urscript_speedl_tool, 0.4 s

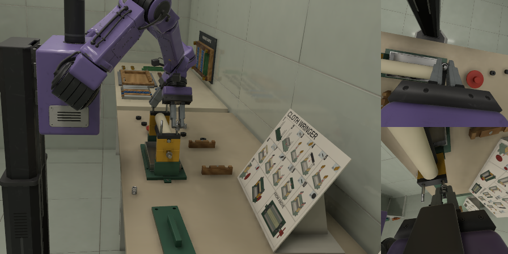R -8 413 1241, 10 85 -52, 98 0 19, 16. L -107 412 1476, -51 85 -10, -19 0 98, 16. Base. Camera 605, 3 32 95, 100 -8 0

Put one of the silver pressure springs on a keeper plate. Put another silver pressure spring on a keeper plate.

speedl(in_tool([0.014, -0.001, 0.027, 0.00, 0.00, 0.00]), a=5) # right
rq_move(255) # right
speedl(in_tool([-0.017, 0.000, 0.025, 0.00, 0.00, 0.00]), a=5) # left
rq_move(255) # left
set_base([0.000, 0.000, 0.000])
